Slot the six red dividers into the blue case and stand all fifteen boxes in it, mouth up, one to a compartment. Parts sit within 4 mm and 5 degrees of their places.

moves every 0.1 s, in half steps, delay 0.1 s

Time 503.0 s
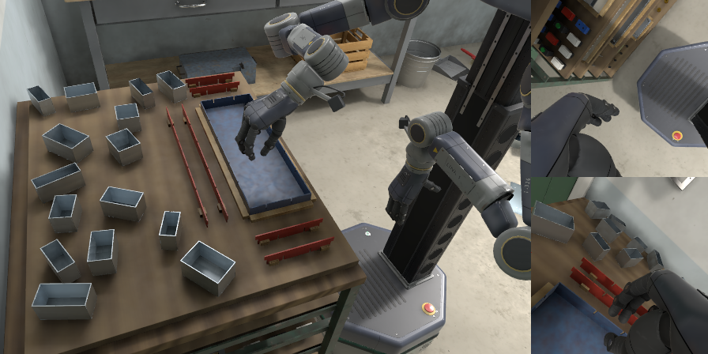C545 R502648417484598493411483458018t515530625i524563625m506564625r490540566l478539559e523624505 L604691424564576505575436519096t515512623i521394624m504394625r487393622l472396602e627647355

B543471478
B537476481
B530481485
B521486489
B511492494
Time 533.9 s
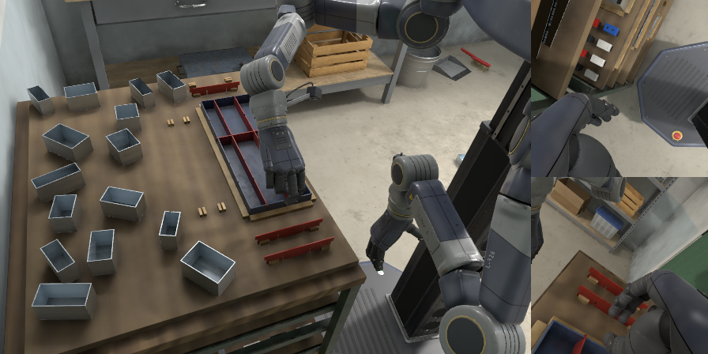C545 R522655389506599486532484407018t516530624i524563625m507563626r490540566l478539560e526603495 L590691386563576488577436499096t515512623i521394624m504394625r487393622l472396602e590648315

R508520446497496500500
R505510472
hold
hold
R503498503
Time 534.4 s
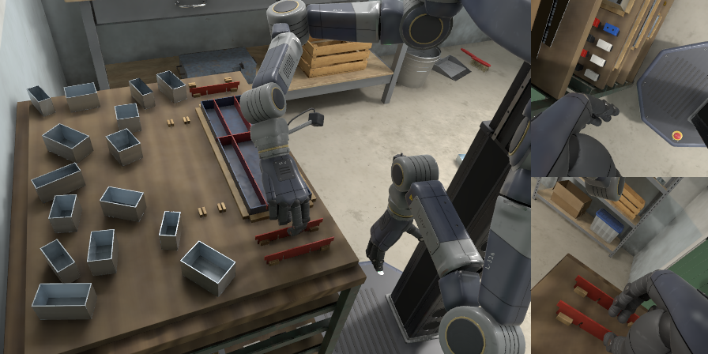C545 R523660377506599484534483408018t516530624i524563625m507563626r490540566l478539560e522607484 L590691385563576488577436499096t515512623i521394624m504394625r487393622l472396602e590648315

R501502501t499504500i500496500m499495500
R501512501497500500500t499505500i500495500m499494500
R500524503t500505500i500495500m500494500e506516503
R500524503t500505500i500494500m500494500e503510500
R503518503t500505500i500495500m500494500
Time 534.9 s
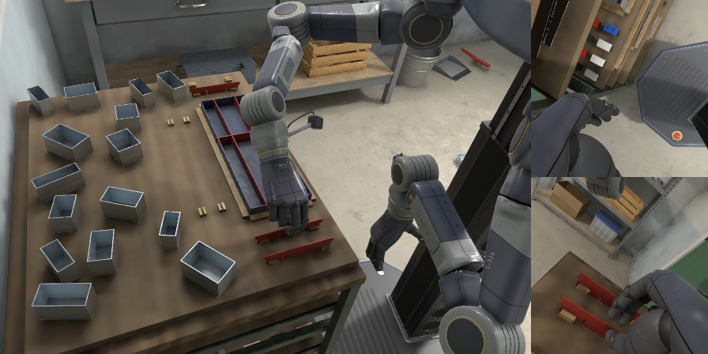C545 R523662378506598483534482408009t515534625i524559626m506558626r490540566l478539560e523609485 L590691386563576488577436499096t515512623i521394624m504394625r487393622l472396602e590648315

R504510501t500505500i500494500m500494499
R501504501t500505500i500495500
Rt500502499i500499499m500498499
Rt501507497i499497498m500496498r500501499l501501499
R501498501t501512495i498495497m499494496r500500497l501500497
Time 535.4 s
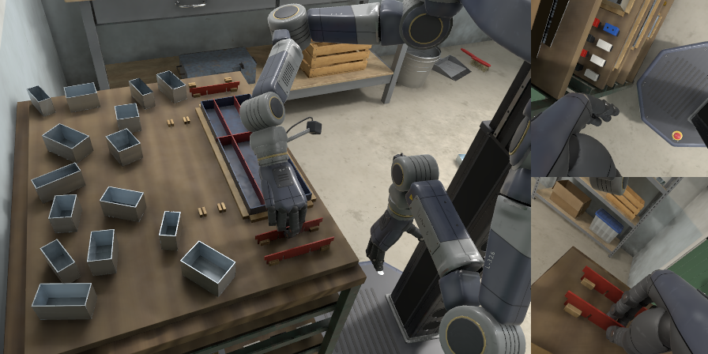C545 R523665378506598483534482408000t515539625i524553626m507553626r490540566l478539560e523611485 L590691386563576488577436499096t515512623i521394624m504394625r487393622l472396602e590648315

R503494500t501513495m499493496
R503476500r500500497l501500497
R501460501500502500500i499495498r500500497l501501497
R497458514501520501500r500500497
R492462528501540501500r500500497l500500498e506444548
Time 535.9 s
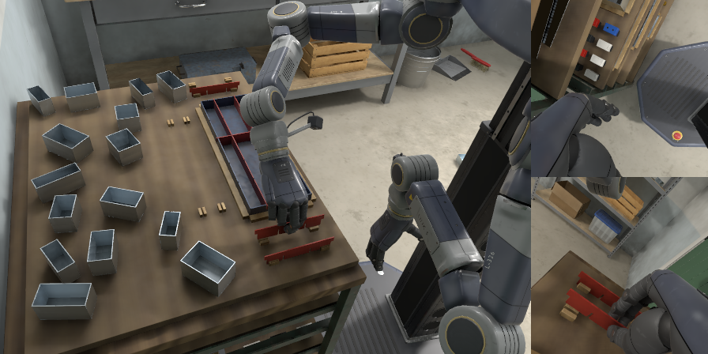C545 R523661378506598483534482408000t515540624i523553625m506552625r490540562l479539556e523608485 L590691386563576488577436499096t515512623i521394624m504394625r487393622l472396602e590648315

R491470541500548500500r500500497l500500498e512432556
R488476550500550500500e516422552
R486482551500552500500e519418544
R486484551501554499500r500501498l500501498e522428538
R486486551501552499500e526472539
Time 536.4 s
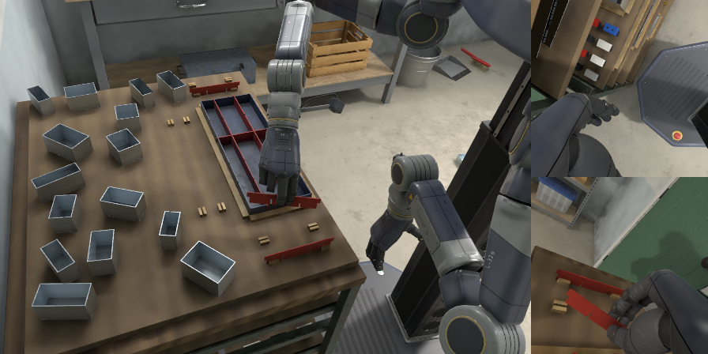C545 R519653389497598483491483402000t515540624i523553625m506552625r490540559l479540553e526589499 L590691386563576488577436499096t515512623i521394624m504394625r487393622l472396602e590648315

R486490551501552499500e527514541
R484490551501554499500r499501499l500501499
R482490553500554500500
R482492553503554500500
R484492551503552500500r500502499
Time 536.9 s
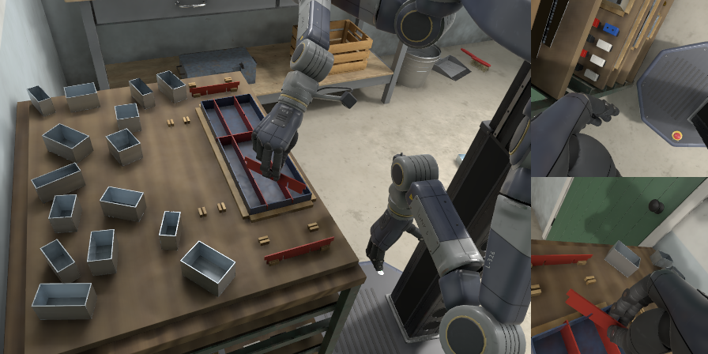C545 R514650404491599487445484418000t515540624i523553625m506552625r490541557l478541551e534592510 L590691386563576488577436499096t515512623i521394624m504394625r487393622l472396602e590648315

R484492551500552500500e513520510
R484494551501552499500
R484496551501552499500
R484496551501552499500
R485498552501552499500e494508489
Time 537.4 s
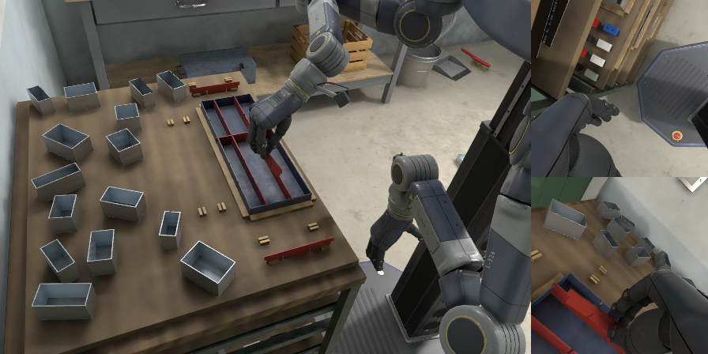C545 R509649419487599493412485455000t515540624i523553625m506552625r490543556l478541551e538599514 L590691386563576488577436499096t515512623i521394624m504394625r487393622l472396602e590648315

R484498551503552500500
R484498551501552499500
R484500551501552499500
R484500551501552499500e490510487
R484500551501552499500e490508487
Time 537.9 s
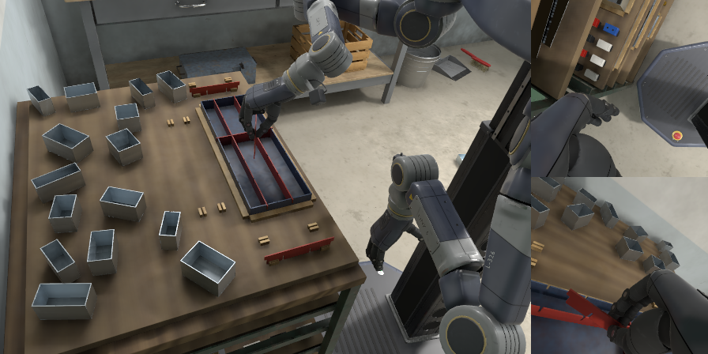C545 R504648434486599500401486504000t515540624i523553625m506552625r490543556l478541551e537603512 L590691386563576488577436499096t515512623i521394624m504394625r487393622l472396602e590648315

R482502553501552499500e493510487
R484502551501552499500e493510490
R484504551500552497500e490488490
R484504551500552497500e487468493
R482504553501552499500e487458496
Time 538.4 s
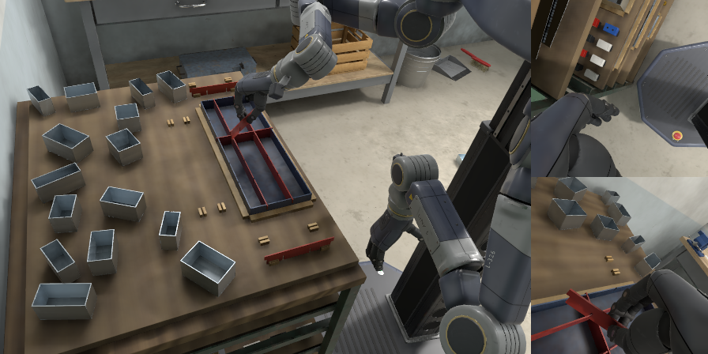C545 R499649449490599506415488551000t515540624i523553625m506552625r490543556l478541551e535603509 L590691386563576488577436499096t515512623i521394624m504394625r487393622l472396602e590648315

R482506553500552500500e490458496
R484510551500552500500e490458493
R485512550500550500500e491466492
R486512543500544500500e493472493
R489512534500536500500e494480494
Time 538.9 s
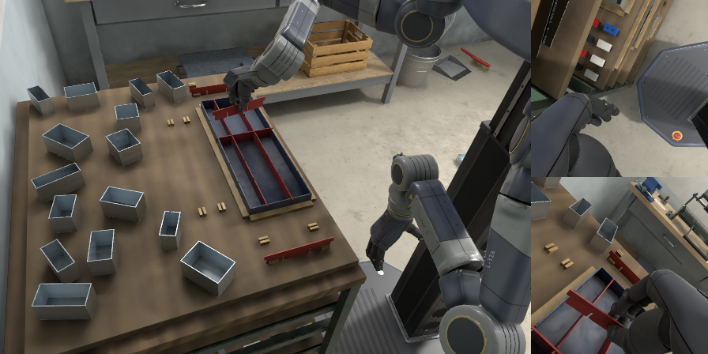C545 R494652463495599510450489586000t515540624i523553625m506552625r490543556l478541551e532593508 L590691386563576488577436499096t515512623i521394624m504394625r487393622l472396602e590648315

R495508517500520500500e494490494
hold
R503498500
hold
hold
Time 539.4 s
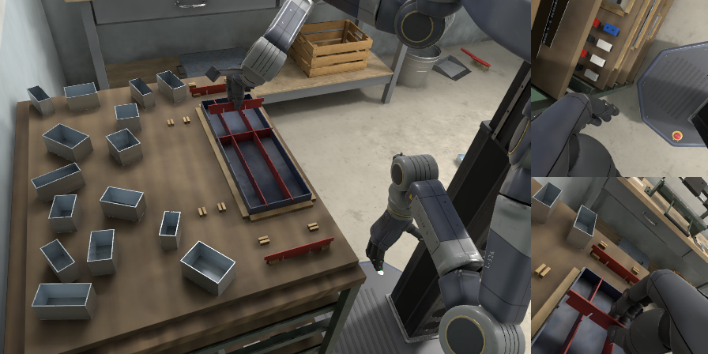C545 R492654468497599511465489593000t515540624i523553625m506552625r490543556l478541551e532590507 L590691386563576488577436499096t515512623i521394624m504394625r487393622l472396602e590648315

hold
R500508497499496499500e499498499
R499520496496494499500e500494500
R500522497497496500500e499494499
R501518501e496492493
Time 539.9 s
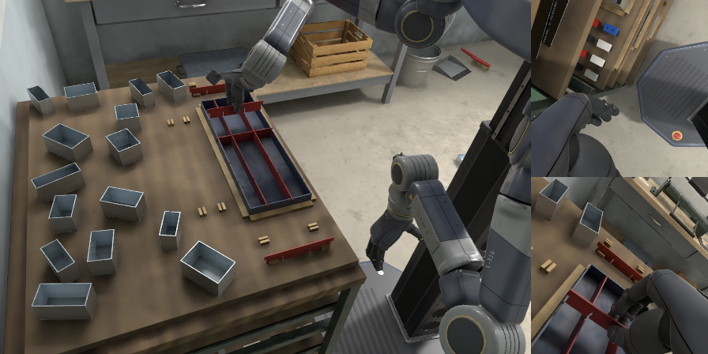C545 R492657468497600509463491592000t515540624i523553625m506552625r490543556l478541551e532589507 L590691386563576488577436499096t515512623i521394624m504394625r487393622l472396602e590648315

R503516500
R503516500
R503514500
R503512500
R501512499
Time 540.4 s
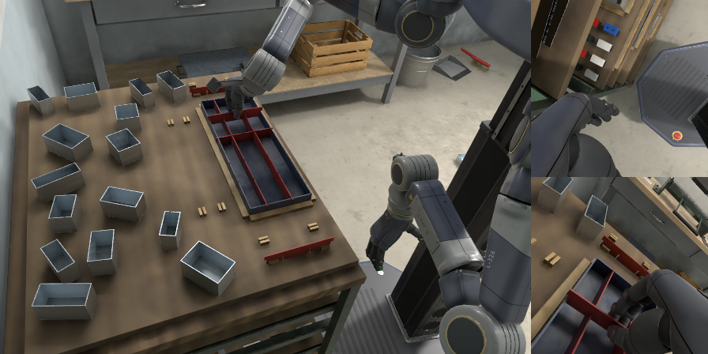C545 R492662468497600509462491592000t515540624i523553625m506552625r490543556l478541551e531590506 L590691386563576488577436499096t515512623i521394624m504394625r487393622l472396602e590648315

R501512499
R503510500
R503510500
hold
hold
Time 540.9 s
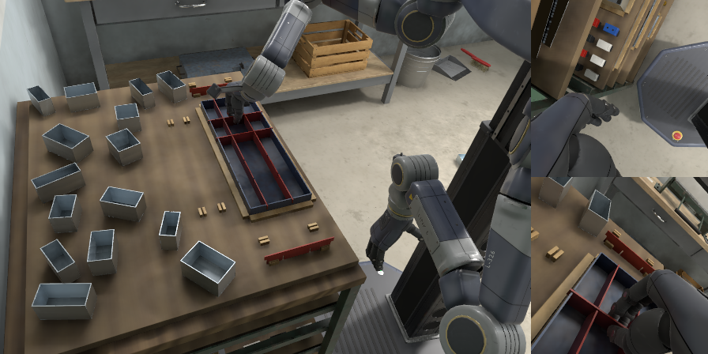C545 R492665468497600509462491592000t515540624i523553625m506552625r490543556l478541551e531592506 L590691386563576488577436499096t515512623i521394624m504394625r487393622l472396602e590648315

hold
R501500499t500506498i500497499m500497499
Rt500501500i500499500m500499500
Rt500499500i500502500m500502500
Rt500497500i500503500m500503500
Rt500496500i500504500m500504500
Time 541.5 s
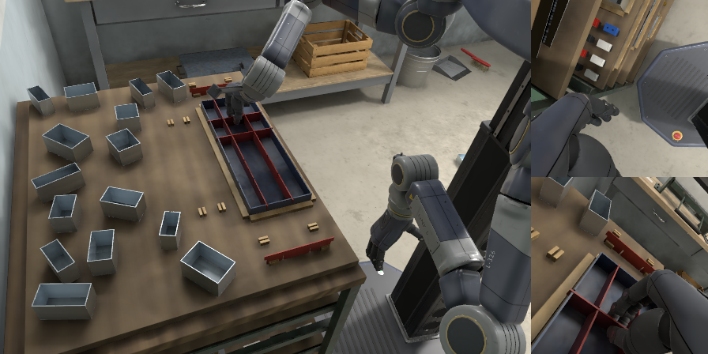C545 R492665468497600509462491592000t515539624i524554625m506553626r490543556l478541551e531592506 L590691386563576488577436499096t515512623i521394624m504394625r487393622l472396602e590648315

R501494501t500492500i500508500m500509500r500499502l500499501
R501478501t500494500i500507500r500497503l500498505
R501460504r500498506l500499504e503474506
R490448527501500501500t500498500r500499504l500499503e514462517 Le500500500
R478450554504500501500i500501500l501499505e526460531
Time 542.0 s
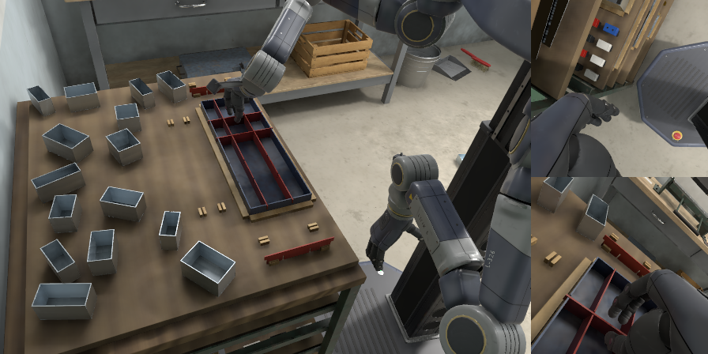C545 R491661468497600509462491592016t515531624i524562625m506563625r490540559l478540554e531589507 L590691386563576488577436499096t515512623i521394624m504394625r487393622l472396602e590647315

R467472580504502501500r500500502l501499504e531472534
R460494595506502503500r500500502l501500504e536484538
R459512599506502503500r500500502e530496529
R460520595506502503500r500500502e524504524
R465522581506502503500r500500502e517508517
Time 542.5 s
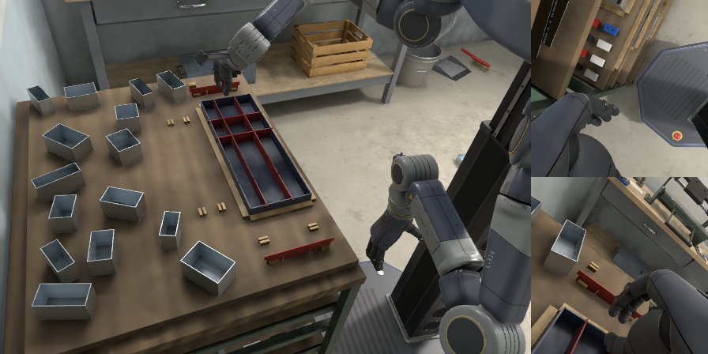C545 R482656490496599513464486592018t515530624i524563625m506563625r490541563l479539559e540583516 L590691386563576488577436499096t515512623i521394624m504394625r487393622l472396602e590648315

R474520564504502504500r500500502
R486512534
R499502510501500501500
hold
hold
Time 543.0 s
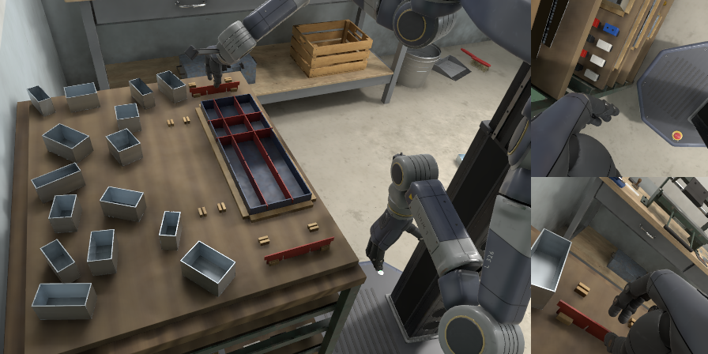C545 R476660505494599516465483592018t515530624i524563625m506563625r490541566l479539560e543585519 L590691386563576488577436499096t515512623i521394624m504394625r487393622l472396602e590648315

hold
R501498499
Re501518504
R500498497e511554511 Le501494499
Re517580511
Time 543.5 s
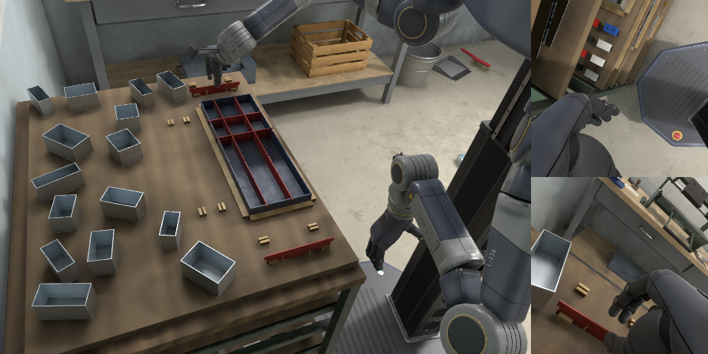C545 R475659504494598516465483592018t515530624i524563625m506563625r490541566l479539560e544586519 L590690386563576488577436499096t515512623i521394624m504394625r487393622l472396602e590647315

Re518586507
Re520584500
Re521590493
Re518586484
Re515578479
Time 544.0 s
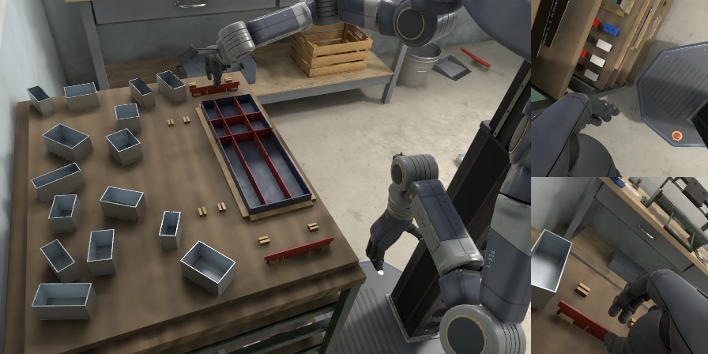C545 R475660504494599516465483592018t515530624i524563625m506563625r490541566l479539560e549609521 L590691386563576488577436499096t515512623i521394624m504394625r487393622l472396602e591648315

Re514576472
Re514574466
Re512570459
Re511566455
R504500499e508548463
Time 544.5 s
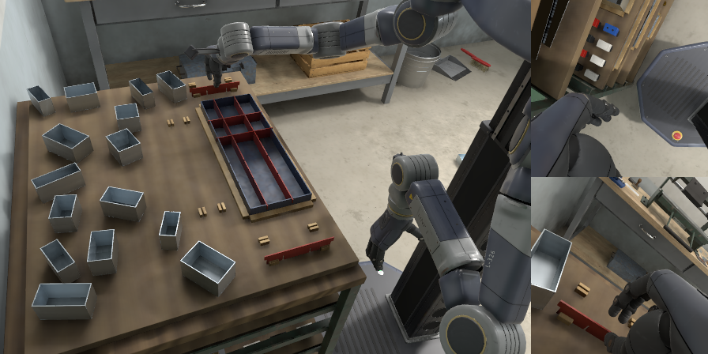C545 R475660504494599516465483592018t515530624i524563625m506563625r490541566l479539560e553630512 L590691386563576488577436499096t515512623i521394624m504394625r487393622l472396602e590648315

Re503520483
hold
hold
R501510499t500504500i500496500m500495500
R501522499
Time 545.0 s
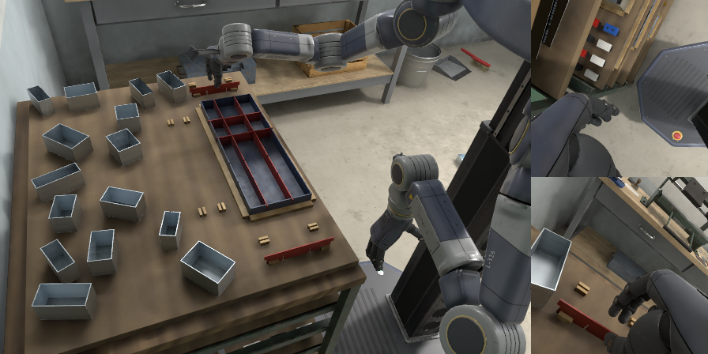C545 R475660504494598516465483592018t515530624i524563625m506563625r490541566l479539560e554636508 L590691386563576488577436499096t515512623i521394624m504394625r487393622l472396602e590648315

R503524500t500504500i500496500m500495500
R503518500t500504500i500495500m500495500
R503510500t500504500m500495500
R501504499t500504500i500495500m500495500
Rt500504500i500495500m500495500
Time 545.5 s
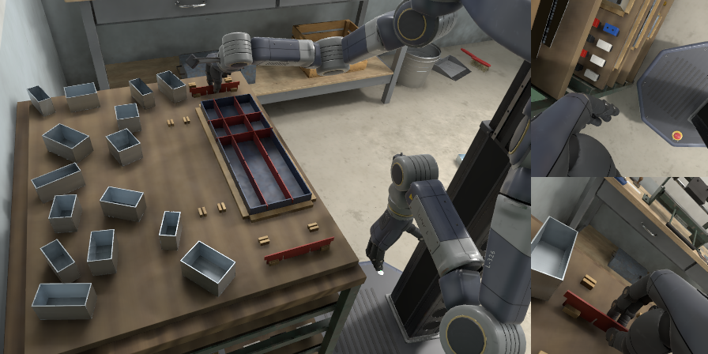C545 R476665505494598516465483592004t515537624i524556625m506555626r490541566l479539560e556639507 L590691386563576488577436499096t515512623i521394624m504394625r487393622l472396602e590648315

Rt500501500i500495500
R503496500t501503499i499499499m500498499
R503492500t501508497i499498498m500497497r500500498l500500498
R503480500t501513495i499497498m499495496r500500497
R501466499l501500497
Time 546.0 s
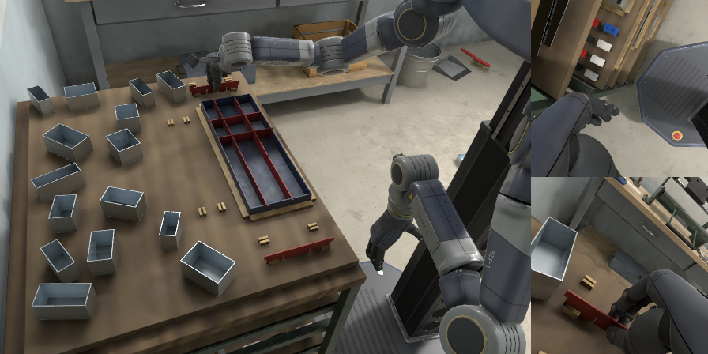C545 R476664504494599516465483592000t515539624i523553625m507552625r490541565l479539559e556639507 L590691386563576488577436499096t515512623i521394624m504394625r487393622l472396602e590648315

R501458499i499496498m499494497r500500497
R503458497i499495498r500500497l501501497
R501460499
R503462497500498500500r500500497l500500498e489480509
R511468480500480500500l500500498e506490514
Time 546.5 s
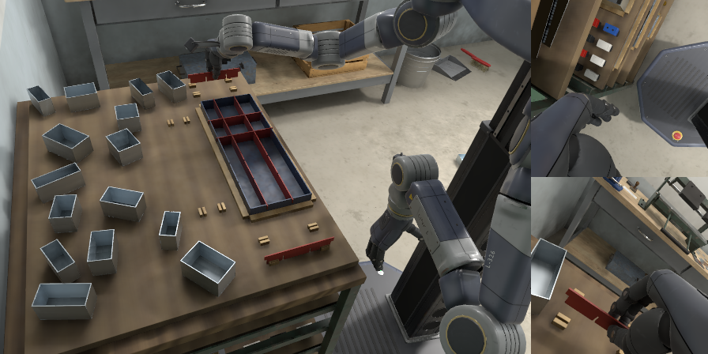C545 R475655504494598516465483592000t515540623i524553625m506552625r490540561l479540555e553635508 L590691386563576488577436499096t515512623i521394624m504394625r487393622l472396602e590648315

R518478464500462500500r500501497l500500498e526504517
R524488453499452499500e536512518
R525492449499448499500l500501498e540512517
R525494449500448500500r499501498e541512515
R524496447499448501500e540512514
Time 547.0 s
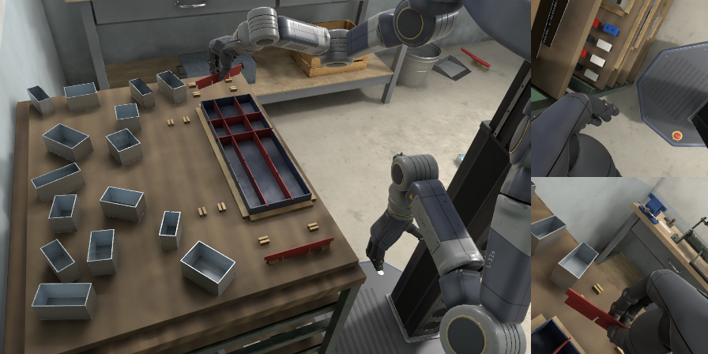C545 R480650493489599512432483571000t515540623i524553625m506552625r491541557l479541552e559635512 L590691386563576488577436499096t515512623i521394624m504394625r487393622l472396602e591648315

R524496447499448499500e538510512
R525496449499448499500e537508511
R525498449499448499500e537506511
R524498447499448499500e531502511
R522498449499448499500e528498511
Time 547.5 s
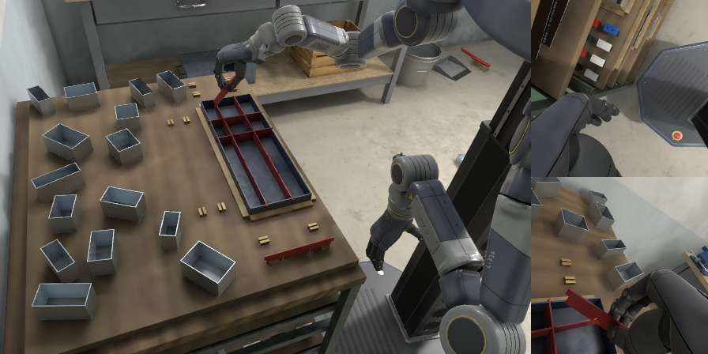C545 R486649479485599505406484530000t515540623i524553625m506552625r490542556l478541551e570638515 L590691386563576488577436499096t515512623i521394624m504394625r487393622l472396602e590648315

R522500449499448499500e526498511
R524500447499448499500e521494513
R525500449499448499500
R524498450500448500500
R522498449500448500500
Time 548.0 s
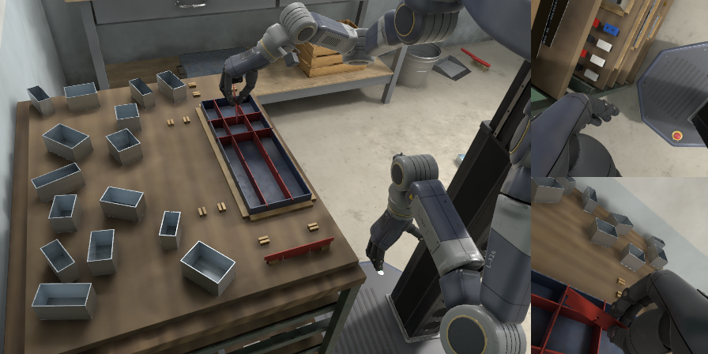C545 R492649464486599497403486480000t515540623i524553625m506552625r490542556l478541551e577637518 L590691386563576488577436499096t515512623i521394624m504394625r487393622l472396602e591648315

R522500449499448499500
R522502449500448497500
R524502447501448499500e479480510
R524500447500448500500e475480506
R524500447500448500500e469486500
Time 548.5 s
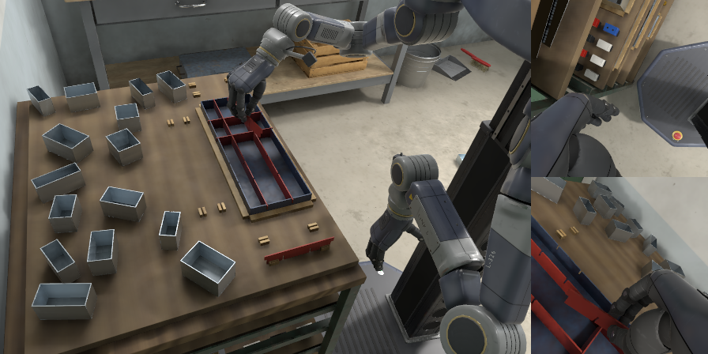C545 R498650449490599492425487436000t515540623i524553625m506552625r490542556l478541551e574633521 L590691386563576488577436499096t515512623i521394624m504394625r487393622l472396602e590648315

R521502447500448500500e463488495
R521502447500448500500e456488491
R524502447501448499500
R524504447501448499500
R524504447500448500500t500510497r500501500l500501499
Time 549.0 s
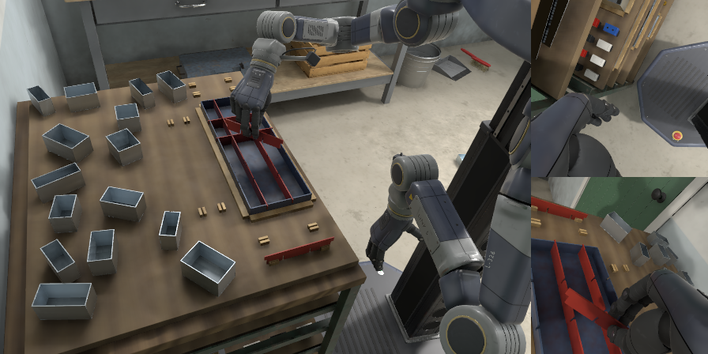C545 R504651435496599489465488407000t515540623i524553625m506552625r490542556l478541551e563629520 L590691386563576488577436499096t515512623i521394624m504394625r487393622l472396602e590648315

R522504449500448500500
R522504449500448500500
R522506446500448500500e442484462
R522506446500450500500
R519506455501456501500
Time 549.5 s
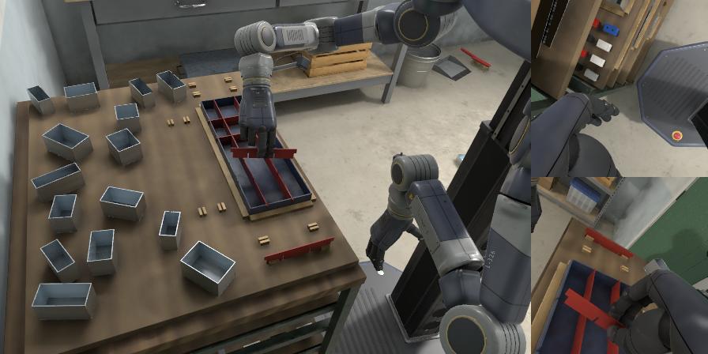C545 R510653420502599489514489402000t515540624i524553625m506552625r490543556l478542551e548626511 L590691386563576488577436499096t515512623i521394624m504394625r487393622l472396602e590648315

R517506466501466501500
R510504482500482500500
R506500494500494500500
hold
hold
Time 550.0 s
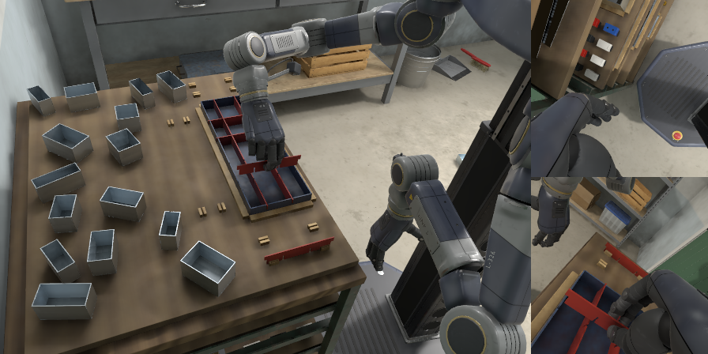C545 R512654414504599490535489407000t515540624i524553625m506552625r490543556l478542551e539624503 L590691386563576488577436499096t515512623i521394624m504394625r487393622l472396602e590648315

hold
hold
R500512500497498497500
R499524499496496496500
R499524499
R501518499
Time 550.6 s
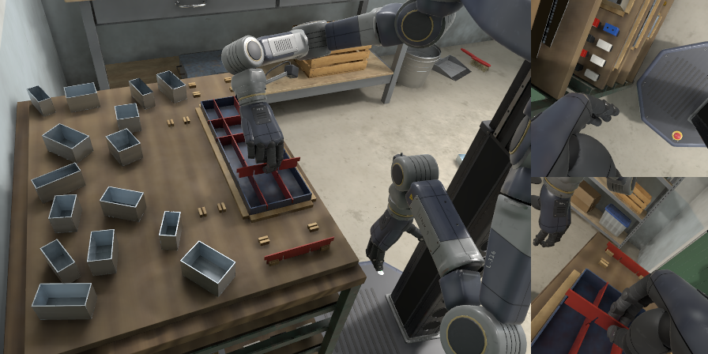C545 R512656413506599488536487408000t515540624i524553625m506552625r490543556l478542551e540626502 L590691386563576488577436499096t515512623i521394624m504394625r487393622l472396602e590648315

R503516500500500500500
R503516500e501502501
R501514501
R501512501
R503512500
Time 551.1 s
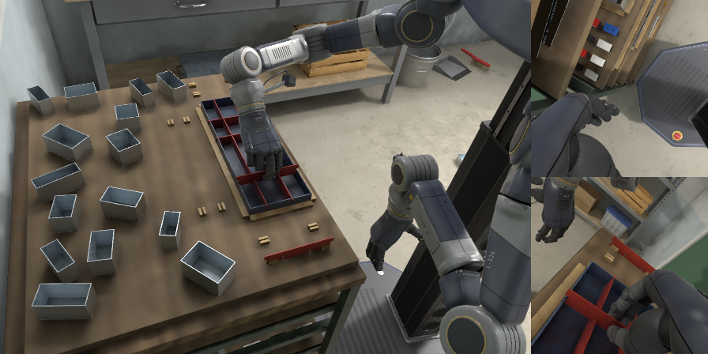C545 R512661413506599488536487408000t515540624i524553625m506552625r490543556l478542551e541628502 L590691386563576488577436499096t515512623i521394624m504394625r487393622l472396602e591648315

R501514499
R500514500
R500512500
hold
hold
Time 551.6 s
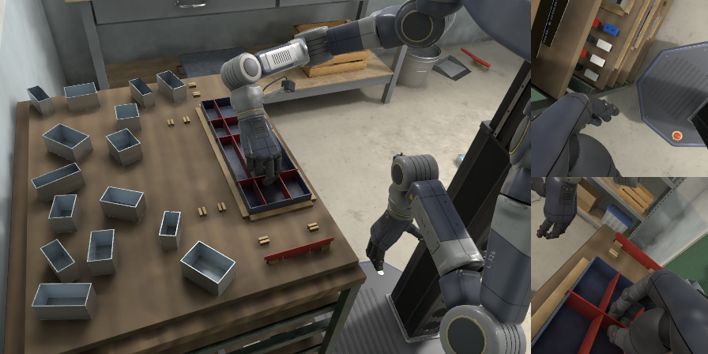C545 R512665413506599488536487408000t515540624i524553625m506552625r490543556l478542551e542630502 L590691386563576488577436499096t515512623i521394624m504394625r487393622l472396602e590648315

R503500500
Rt499511496
Rt499508497i499497499m500496498
Rt500503499i500499499m500499499
R503502500t500499500i500501500m500501500
Rt500498500i500502500m500502500
Rt500496500i500503500m500503500
R501498499t500496500i500504500m500504500
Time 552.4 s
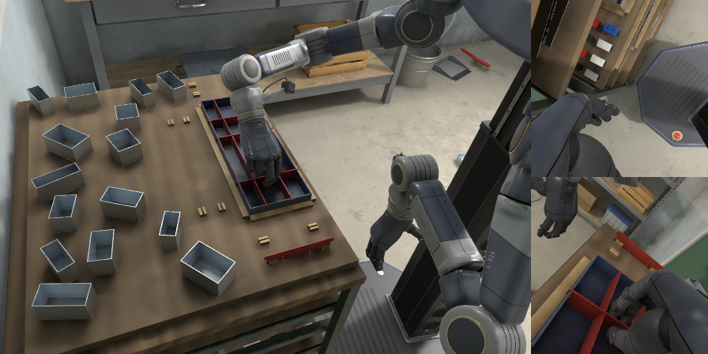C545 R512666413506599488536487408001t514538624i524555625m506554625r490543556l478542551e542630502 L590691386563576488577436499096t515512623i521394624m504394625r487393622l472396602e590648315

R501492499t500493500i500507500m500508500r500499502l500498504
R501476501i500507500m500507500r500498506l500499503
R503458497r500499505l501498506
R510440479i500502501r500499503e474472495
R517432455497500500500i500501501r500500502l500500503e466468483
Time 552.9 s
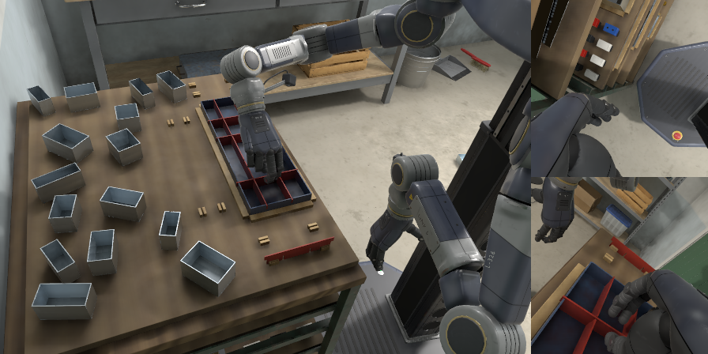C545 R512659413506599488536487408017t514531624i524563625m506563625r490541561l478540555e541628502 L590691386563576488577436499096t515512623i521394624m504394625r487393622l472396602e590648315

R525454426m500501500r500500502l500500502e463480464
R534484405497502500500r500500502l500500502e463494447
R536506398497502500500r500500502l501499502e468502438
R536518398r500500502e472506434
R536526398497502500500r500500502e477508430
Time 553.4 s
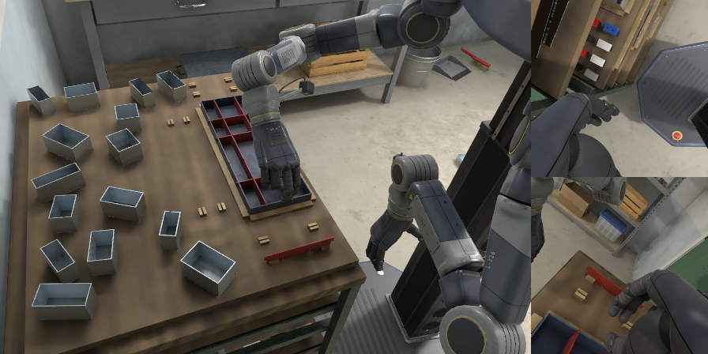C545 R520652389506599486536485408018t514531624i524563626m506564625r490541564l479539559e531624491 L590691386563576488577436499096t515512623i521394624m504394625r487393622l472396602e590648315

R534530402494502500500e482510429
R530528415
R525524432
R514514463
hold
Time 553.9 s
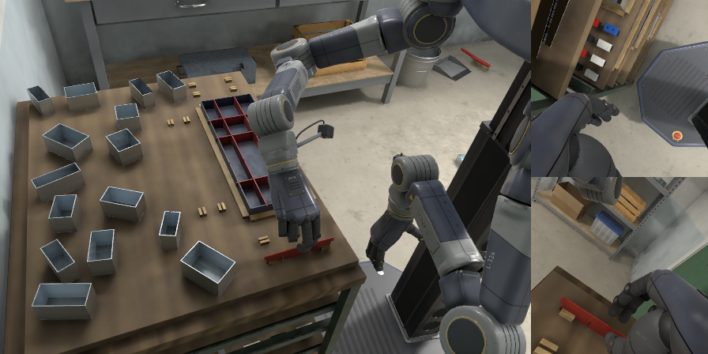C545 R527659366507599485535483408018t514531624i524563626m506564625r490541566l479539559e526626473 L590691385563576488577436499096t515512623i521394624m504394625r487393622l472396602e590648315

hold
hold
hold
hold
hold
hold
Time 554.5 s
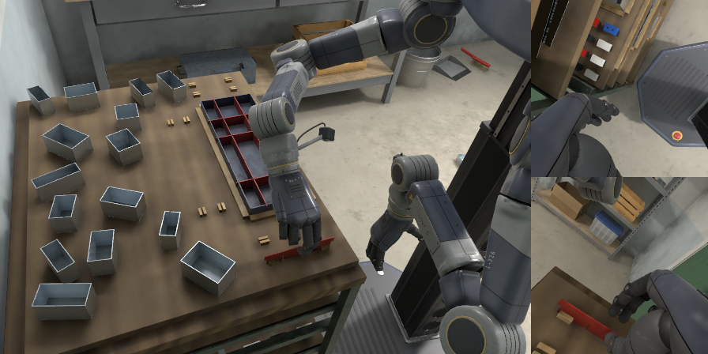C545 R527660366506599484535483408018t514531624i524563626m506564625r490541566l479539559e527626472 L590691386563576488577436499096t515512623i521394624m504394625r487393622l472396602e590648315

hold
R503512500t501504501i500494500m500496501
R503524500499500501500
R501524501i500494500m500495500
R501518501t500506500i500494500m500494500
R501510501t500506500i500494500m500494500
